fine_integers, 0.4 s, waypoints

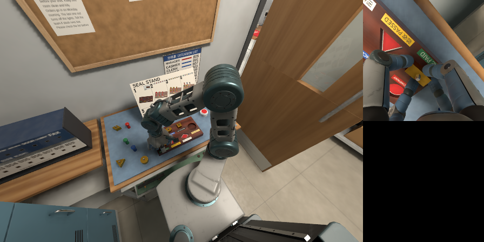R 340 98 55, 4 -3 -100, -3 100 -3, 43, tips 0 -37 156, 11 0 156, 0 25 155, -24 0 157. Base. Head -26 52. Camera 7 130 694, 55 -27 -79, -44 -90 0
33983,9756,5511,-426,30987,-407,4263,0,-3692,15649,1074,0,15621,0,2471,15523,-2446,0,15670,0,0,0,-4534,9111

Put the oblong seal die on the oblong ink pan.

33983,9758,5404,-424,30983,-405,4694,0,-4016,15647,1382,0,15625,0,2810,15549,-2793,0,15698,3,2,4,-4527,9109
